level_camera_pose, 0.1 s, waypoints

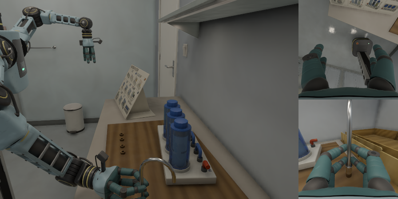R -19 381 396, 95 3 -30, -30 1 -95, 0, tips 18 -6 130, 19 10 130, -19 11 131, -19 -7 131. L -385 145 1247, 0 100 0, 44 0 -90, 112, tips 19 66 131, 19 -66 131, -19 -66 131, -19 66 131. Base. Camera 470, 0 32 95, 100 0 0
R495595349595503470470501405000t500500500i500500500m500500500r500500500 L404536562500600500544500410112t500500500i500500500m500500500r500500500 B500500500

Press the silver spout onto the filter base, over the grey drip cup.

Rt500518491i500474485m500473483r500526484
